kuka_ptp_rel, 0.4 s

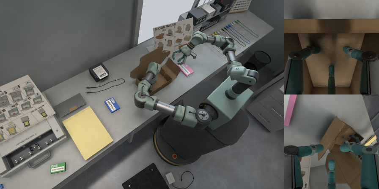R joints 84 52 -75 111 -101 82 126, 478 -139 155, 9 55 -83, 2 83 56, 47, tips 0 -31 135, 27 16 134, -28 16 135. L joints 82 30 -91 98 -129 104 60, 501 126 16, 0 -1 -100, 90 43 0, 68, tips 0 43 146, 35 -21 145, -37 -22 145. Torso joints 293. Base. Camera 102 771 1190, 28 -40 -87, -67 -73 12

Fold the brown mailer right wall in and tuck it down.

R: PTP_REL {A1 -9.14, A2 4.74, A3 2.16, A4 2.28, A5 5.19, A6 -9.81, A7 -29.26}
R: GRIP(45.2)
R: SET_thumb({thumb_x 0.0, thumb_y -1.2, thumb_z -2.1})
R: SET_index({index_x -3.3, index_y -2.0, index_z -7.4})
R: SET_middle({middle_x 4.0, middle_y -2.8, middle_z -7.9})
L: PTP_REL {A1 -0.01, A2 -0.06, A3 -0.01, A4 -0.12, A5 0.02, A6 -0.01, A7 -0.06}
L: GRIP(76.0)
L: SET_index({index_x 1.1, index_y 0.1, index_z 0.0})
